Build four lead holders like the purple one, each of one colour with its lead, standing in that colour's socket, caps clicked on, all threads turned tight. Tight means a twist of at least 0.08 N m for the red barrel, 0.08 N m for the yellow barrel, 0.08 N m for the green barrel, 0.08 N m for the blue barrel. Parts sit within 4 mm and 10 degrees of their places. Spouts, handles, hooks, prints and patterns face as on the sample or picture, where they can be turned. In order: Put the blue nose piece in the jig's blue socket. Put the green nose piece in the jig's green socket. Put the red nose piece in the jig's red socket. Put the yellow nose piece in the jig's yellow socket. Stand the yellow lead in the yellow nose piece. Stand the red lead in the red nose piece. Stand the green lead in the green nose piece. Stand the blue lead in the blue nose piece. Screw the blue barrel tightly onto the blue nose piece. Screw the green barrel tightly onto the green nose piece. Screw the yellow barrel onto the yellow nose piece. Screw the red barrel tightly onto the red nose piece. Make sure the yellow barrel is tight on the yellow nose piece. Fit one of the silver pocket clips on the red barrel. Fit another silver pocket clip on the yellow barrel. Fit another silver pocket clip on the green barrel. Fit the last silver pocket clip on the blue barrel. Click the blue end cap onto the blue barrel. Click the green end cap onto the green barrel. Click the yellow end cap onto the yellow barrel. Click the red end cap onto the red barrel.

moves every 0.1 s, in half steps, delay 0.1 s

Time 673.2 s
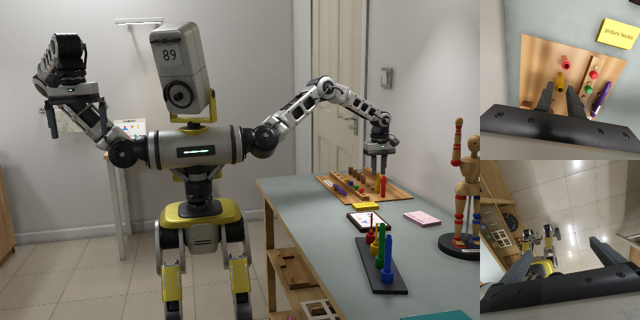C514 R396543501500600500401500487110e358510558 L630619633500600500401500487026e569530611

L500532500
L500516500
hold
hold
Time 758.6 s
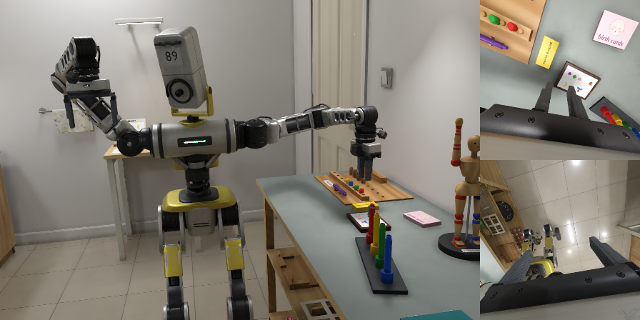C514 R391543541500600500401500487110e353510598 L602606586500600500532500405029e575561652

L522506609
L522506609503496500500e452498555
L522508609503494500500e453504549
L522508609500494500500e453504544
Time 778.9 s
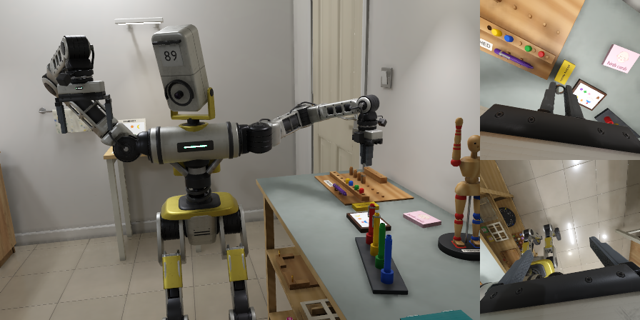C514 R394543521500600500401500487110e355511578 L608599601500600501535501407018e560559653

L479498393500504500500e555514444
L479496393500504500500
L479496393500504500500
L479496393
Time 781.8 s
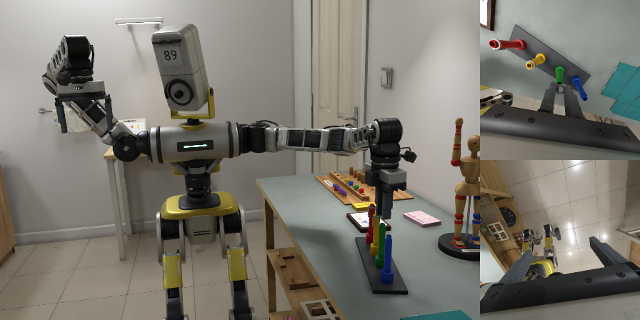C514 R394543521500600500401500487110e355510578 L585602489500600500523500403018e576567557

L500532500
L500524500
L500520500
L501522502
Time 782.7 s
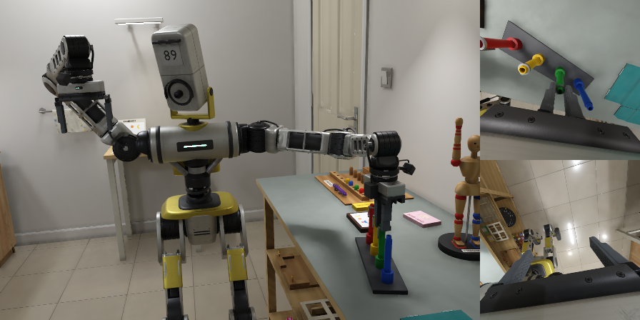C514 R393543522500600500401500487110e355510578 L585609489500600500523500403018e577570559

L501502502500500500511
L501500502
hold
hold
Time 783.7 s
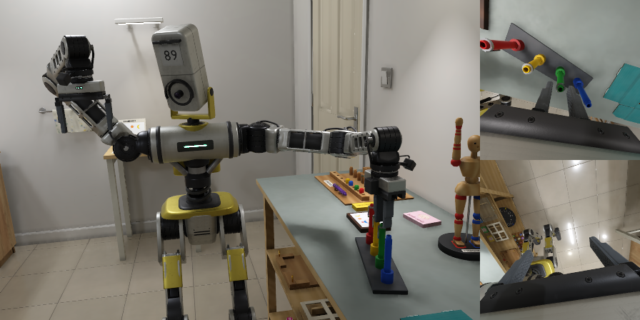C514 R394543521500600500401500487110e355510578 L585606490500600500523500403029e578569560

L523490597501494502500
L523498603
L522502606500496500500
L523504607500496500500
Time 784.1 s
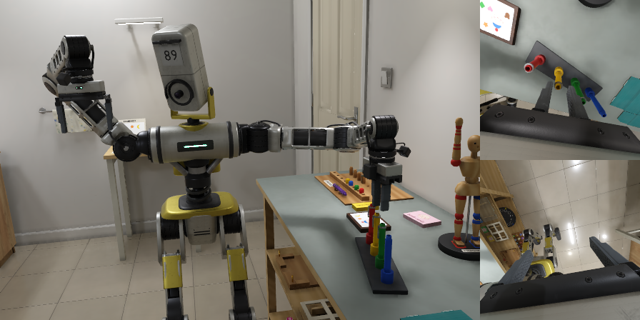C514 R394543521500600500401500487110e355510578 L590602509500600500526500403029e585568578

L525504606501496502500
L524502605501496502500
L524502605501496502500e491488603
L525504606501496502500e485492598
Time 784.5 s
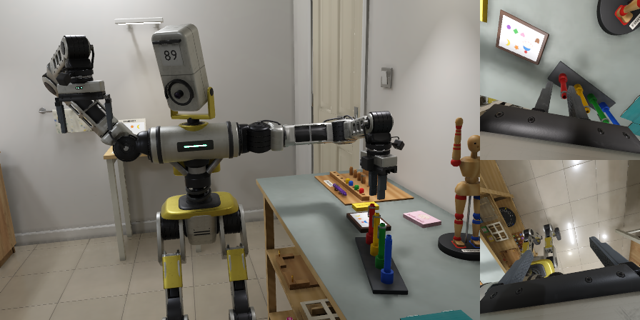C514 R394543521500600500401500487110e355510578 L595603532500600500529499404029e587566602

L524504605500496500500e476494597
L524502605500496500500
L524502605503496500500
L524502605503496500500
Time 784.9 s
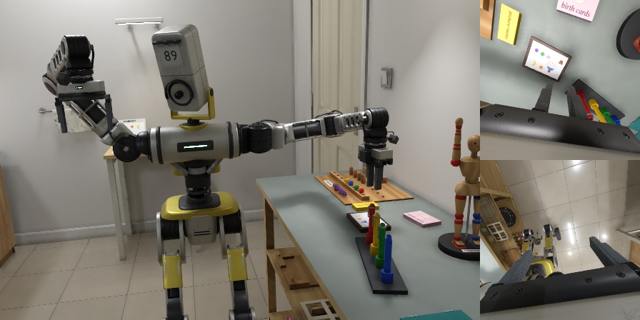C514 R394543521500600500401500487110e355510578 L600604555500600499532499405029e582564624

L524504605500494500500
L524504605e449480573
L524502605500496500500e446484567
L524500605500496500500e449494557
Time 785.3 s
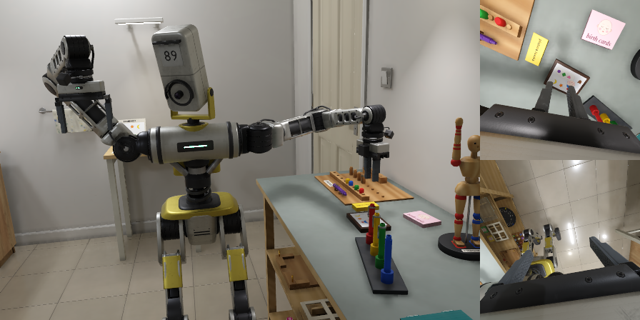C514 R394543521500600500401500487110e355510578 L605604578500600500535500406029e572561641

L525502606501496502500e451500551
L525504606503496500500e455502542
L524502605502494499500e458504537
L524502605
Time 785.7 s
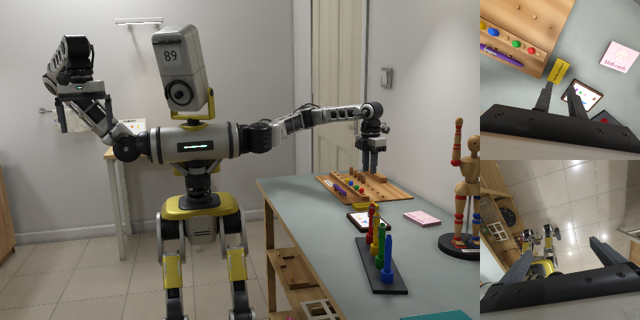C514 R394543521500600500401500487110e355510578 L611605601500600500538500407029e561561652

L524504605500496500500
L524504605500496500500
L524502605500496500500e476500515
L524502605503494500500e486504509
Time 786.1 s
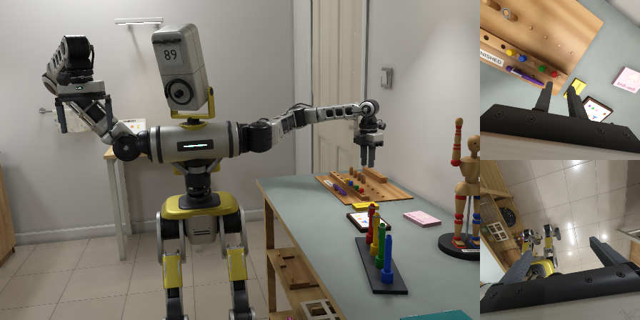C514 R394543521500600500401500487110e355510578 L616605624500600499541499409029e553561658

L524502605e495504504
L525504603502496499500
L524514602500494500500
L523528597
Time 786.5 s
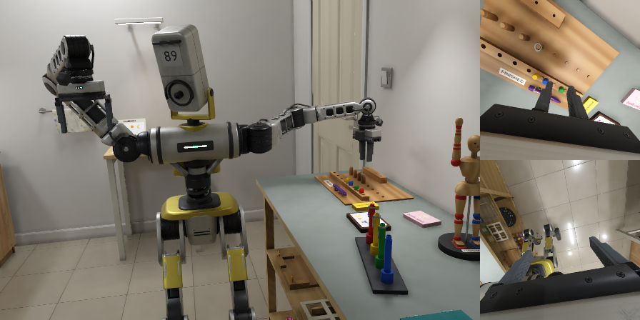C514 R394543521500600500401500487110e355510578 L621606647500600500544500410029e551562659

L519552577502498499500
L513570554502498499500
L507566528
L503548510
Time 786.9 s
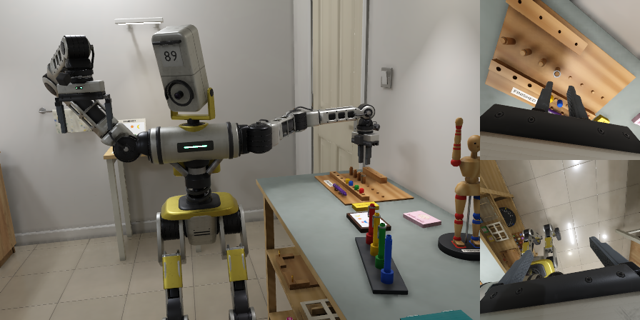C514 R394543521500600500401500487110e355510578 L625616664499600500546500411029e554565658

L503524500
hold
hold
hold
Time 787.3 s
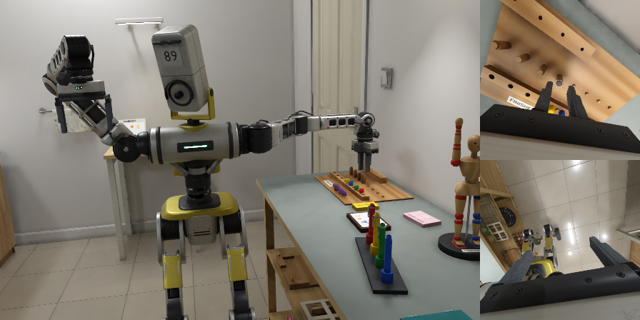C514 R394543521500600500401500487110e355510578 L626623666500600500546500411029e554568658

hold
L498516501
L497532503e498520501
L497532503e496526501
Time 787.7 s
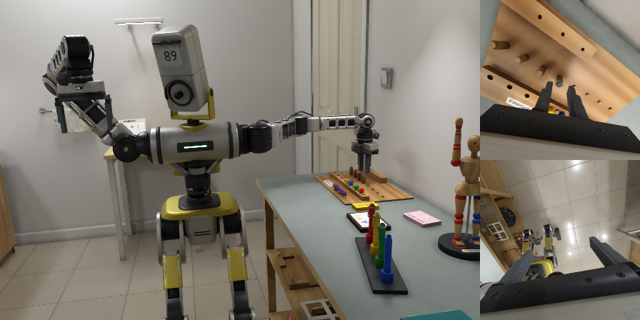C514 R394543521500600500401500487110e355510578 L625625666500600500546500411029e554569658

L500524500e497514500
L500514500e497506500
hold
hold
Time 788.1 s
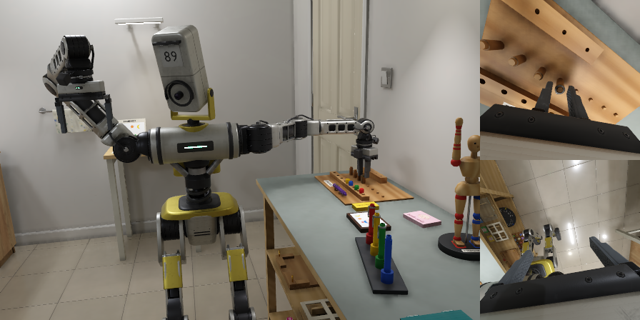C514 R394543521500600500401500487110e355511578 L625630666500600500546500411029e554572658

L500498500500500500471
hold
L500500500
hold
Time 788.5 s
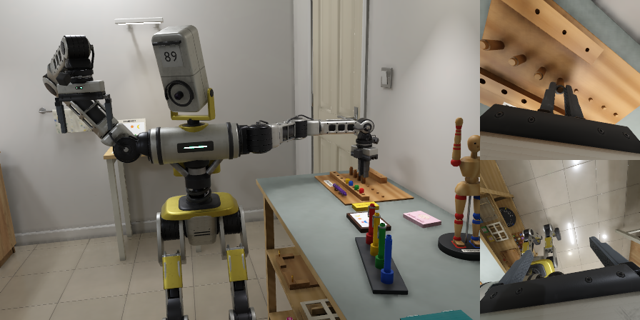C514 R394543521500600500401500487110e355511578 L625629666500600500546500411018e554572658

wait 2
L500478500
L500452500
L499424496500502500500
L497404490
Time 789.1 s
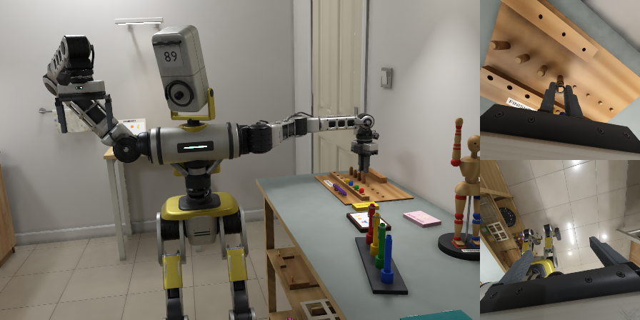C514 R394543521500600500401500487110e355511578 L625623666500600500546500411018e553570658

L494394477500504500500
L491398464500506500500e496456498
L485418440500506500500
L480440418498506501500
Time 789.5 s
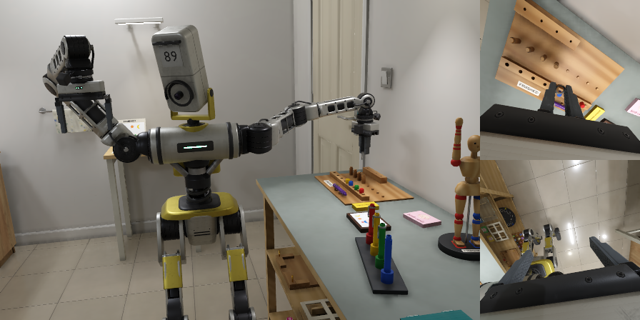C514 R394543521500600500401500487110e355511578 L624600660500600500543500410018e553559658

L474468402
L472490394500504500500
L472500391500504500500e504506499
L471500389498504501500
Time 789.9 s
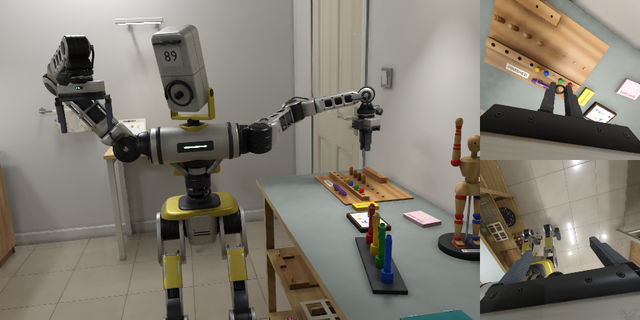C514 R394543521500600500401500487110e355510578 L618594638500600501540501408018e550555659

L471502389498504501500
L472502391498504501500
L473500388497504500500
L472500391497504500500e537500472
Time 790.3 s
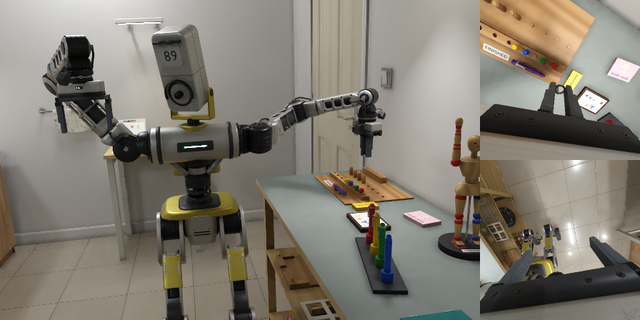C514 R394543521500600500401500487110e355510578 L612595614500600501537501407018e554555656

L472500391500504500500e543498464
L472500391500504500500e548500458
L472500391498504501500e547494454
L472500391498504501500e544476446
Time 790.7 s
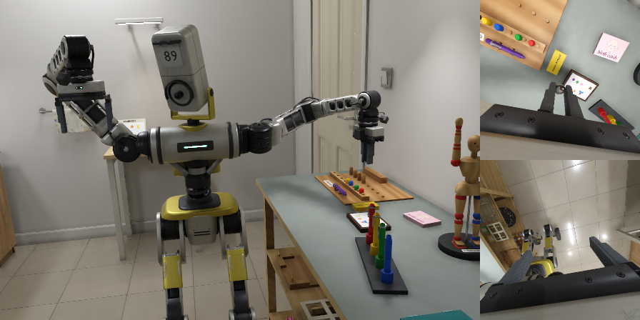C514 R394543521500600500401500487110e355510578 L606594590500600501534500406018e563554649

L472502391500504500500e546478436
L471502389500504500500e549496431
L472500391497504500500e552514424
L474500392497504500500e551526414
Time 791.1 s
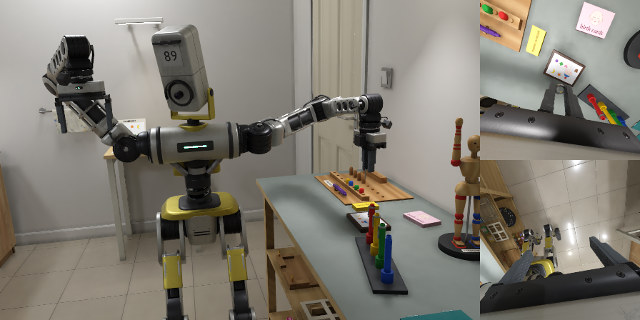C514 R394543521500600500401500487110e355510578 L599595566500600501531501405018e574551635

L472500391500504500500
L472500391500504500500
L472500391500504500500
L472500394499504498500
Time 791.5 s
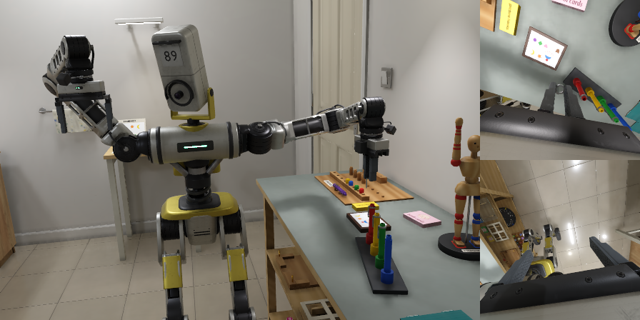C514 R394543521500600500401500487110e355510578 L593594543500600500529500404018e584559614

Re500500500 L472502396500504500500e508556380
L473502398500504500500e498528390
L472498394499504498500e489504395
L471500392499504498500e482492399
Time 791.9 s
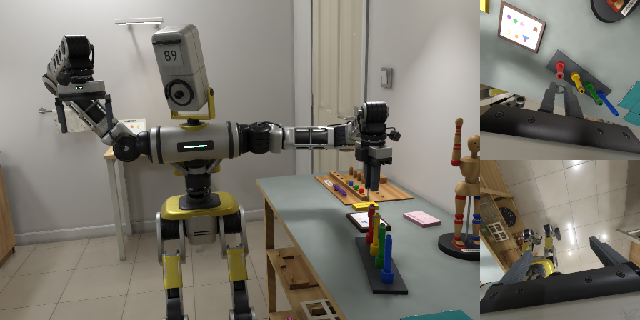C514 R394543521500600500401500487110e355510578 L587595520500600501526501403018e587570588

Re500502500 L472500394499504498500e474480405
Re502502499 L473500398498506501500e469470414
L478500417497504500500e471470433
L486500442e476482452
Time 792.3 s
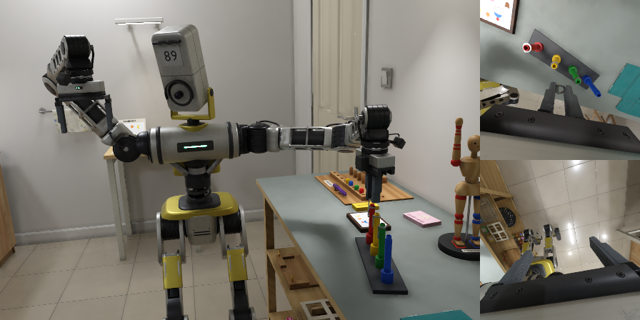C514 R394543521500600500401500487110e355510578 L581594497500600501523501403018e581566566

L494502471e487492472
L500502490
hold
hold
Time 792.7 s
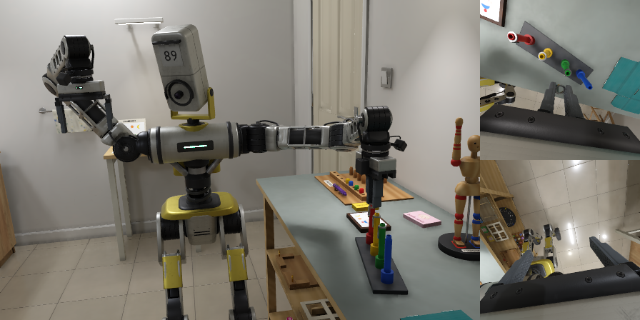C514 R394543521500600500401500487110e355510578 L580594492500600500523500403018e578563560

hold
B507500500
B521500500
B536500500
B544500500
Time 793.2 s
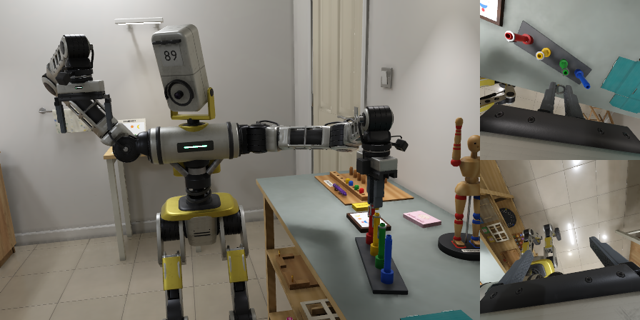C514 R394542519500600499401500487110e356510575 L580594489500600499523499403018e578564556

B541500500
B528500500
B511500500
hold
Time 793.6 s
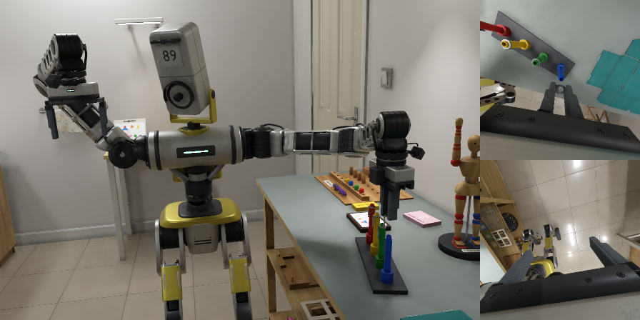C514 R396543501500600500401500487110e358510558 L583595471500600500523500403018e580564540

hold
hold
hold
hold
